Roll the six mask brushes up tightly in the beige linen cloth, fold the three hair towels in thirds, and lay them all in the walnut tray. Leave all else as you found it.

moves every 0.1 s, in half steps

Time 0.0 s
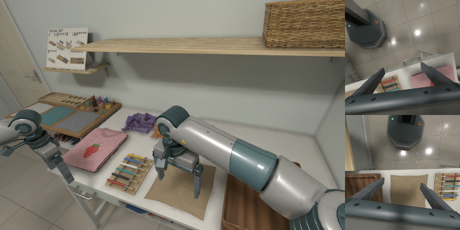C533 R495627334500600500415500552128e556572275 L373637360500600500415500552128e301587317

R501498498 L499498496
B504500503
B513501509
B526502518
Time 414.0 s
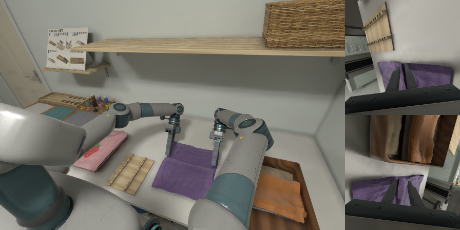C533 R542673392475574438472433431036e560592354 L481675417477579443529562573018e428599410

R517486543524500490500 L516484539522500491500
R518486545528500489500 L518482545526500490500
R520486550532500487500e503464497 L521482552527500487500e501466502
R521486556533500487497 L521482556529500486505
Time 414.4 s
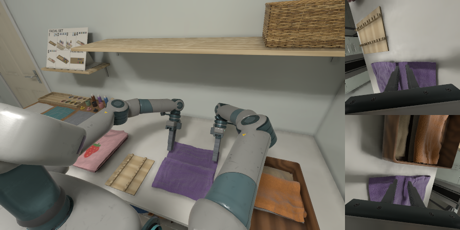C533 R545671400479584449469445422036e562587353 L485673424481587454533550581022e427594411

R520488561535500486500 L522484560530500488500
R521490563535500486500 L523484562532500487500
R523494562535500486500 L525490561532500487500
R523496562535500486500 L525492561532500487504
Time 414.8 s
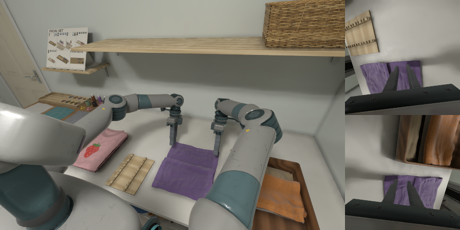C533 R548670411486593467465464413033e563581351 L489671435488594470536533588027e426588411

R521502558535500486500e508484493 L524498559532500487500
R520508555533500487500e506486493 L522502554530500488500
R516514545530500488500 L519510546526500490500
R512520536524500490500 L515516537522500491500
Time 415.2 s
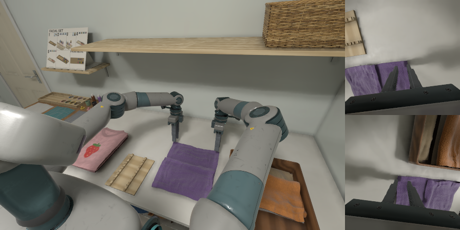C533 R552671420494599485463483408033e565578349 L493671444494599486537516592031e424586411

R506516521517500493500 L509514522514500492500
Le502502499
hold
L497498499502500499500
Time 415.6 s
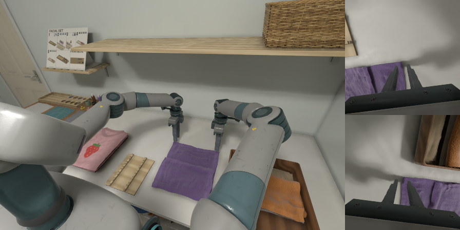C533 R553673423497600492463491408033e566577348 L494673447497600492537509592031e423585412

hold
hold
R497504497 L499504496
R495512493 L497512493
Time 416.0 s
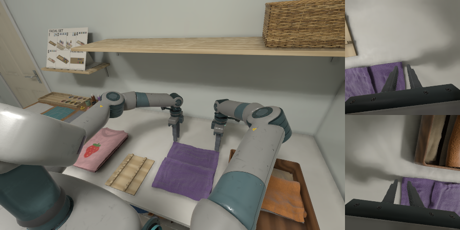C533 R553674423496600492463491408033e566578348 L494674447497600492537508592031e423585412

R493520492 L496520489498500501500
R492526490498500501500 L495526487498500501503
R491528489 L496528484
R491528489 L496528484498500501500
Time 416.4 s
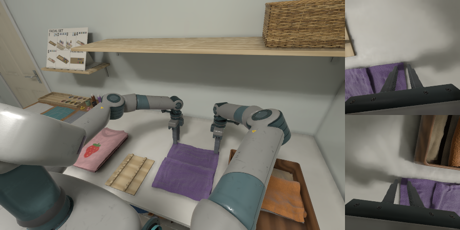C533 R552678422496600491463490408033e566580348 L494678445497600491538509592034e423588412

R492524490e492516512 L497524486
R492522490498500501495 L496522489498500501494
R493514492 L496514491
R495506493500500500495 L495508493500500500495
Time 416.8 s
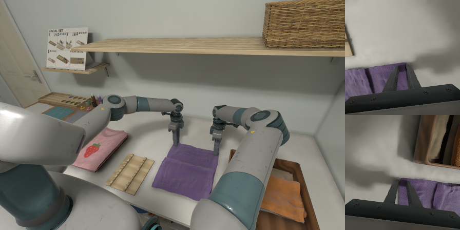C533 R551681420496599490463489408023e566581349 L493681444496599490537510592023e423590412

R495502493 L495504493
R496502495500500500494 L495502493500500500493
R498502494
R498502494500500500494e501520504 L495502493500500500493
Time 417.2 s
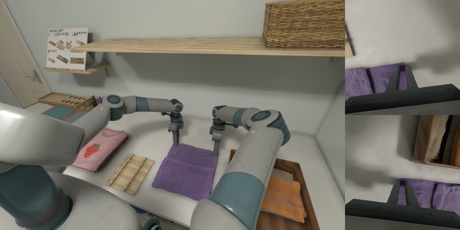C533 R551681420496599491463490408015e566581348 L493681443496599491537510592014e423589412

R497502493
R497502493500500500494 L497504493500500500494
R496502491 L497504493
R496504491500500500496 L496504491500500500497
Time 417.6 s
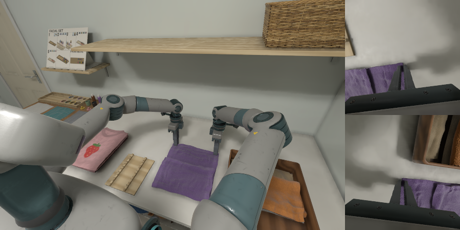C533 R551681420496600491463490408009e568582348 L493681443496600491537510592008e422589412

hold
hold
hold
R498504494497500499497 L496506495498500501497
hold
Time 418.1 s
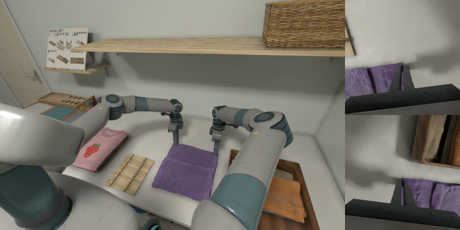C533 R551681419496600491463490408007e568582347 L493681443497600491537510592007e422589413

hold
R499506496
R499506496500500500497 L496506495500500500497
hold
hold
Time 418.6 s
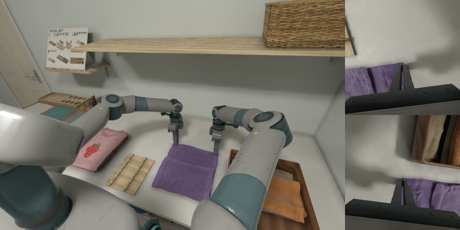C533 R551681419496599491463490408007e568582347 L493681442497600491537510592006e422589413

hold
R499496498500500500507 L497496497498500501508
R499486498500500500518 L497486497500500500518
R499482498502500499500 L499482496502500499500
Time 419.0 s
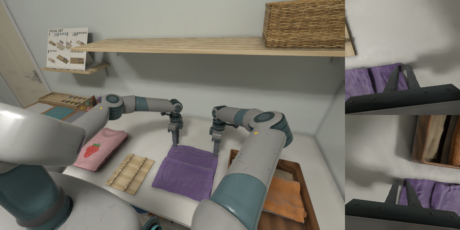C533 R551681419496599491463490408025e568582347 L493681442496599490537510592024e421589413

R498478494506500498510 L498480494506500498511
R496484491507500497500 L496486491507500497500
R496490491507500497500 L494490491507500497500e490484502
R495494493506500498500 L495492493506500498500
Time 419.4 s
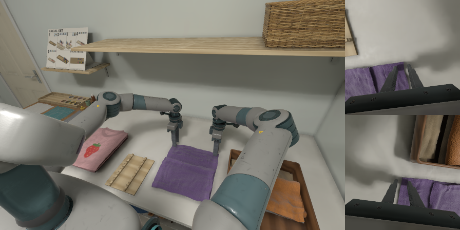C533 R550678418497600494463493407035e570579345 L492678441498600494537507593035e419585413

R497496497 L497496497
hold
hold
R497506493500500500503 L498506494
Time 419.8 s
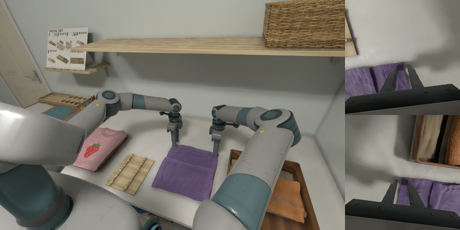C533 R550678418498600495463495407036e571578344 L492678441498600495537505593035e418584413

R496512489 L496512491502500499503
R494520485502500499500 L493520488
R494520485 L493520488
R494514490 L492514490
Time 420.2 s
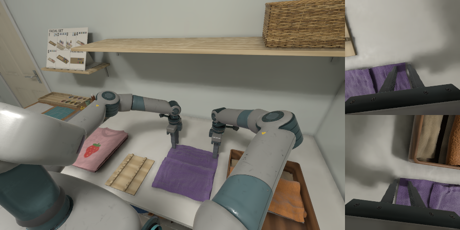C533 R550681416498600496463496407037e572579343 L492681440498600496537504593038e417585414

R495506493
hold
hold
R497502497499500498497 L497504497500500500496
